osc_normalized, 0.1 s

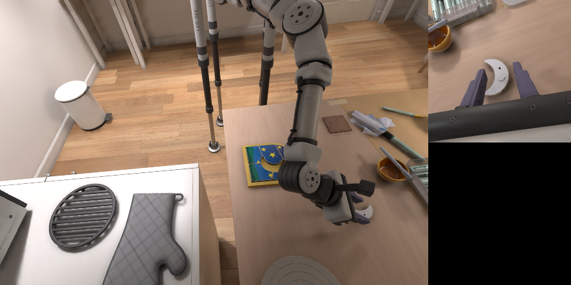R 842 392 47, -4 77 -63, 100 5 1, 43. Base. Camera 1095 124 603, -60 -18 -78, -17 98 -9

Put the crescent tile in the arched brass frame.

[0.001, 0.026, -0.031, 0.000, 0.000, 0.000, 0.22, 0.000, 0.000, 0.000]
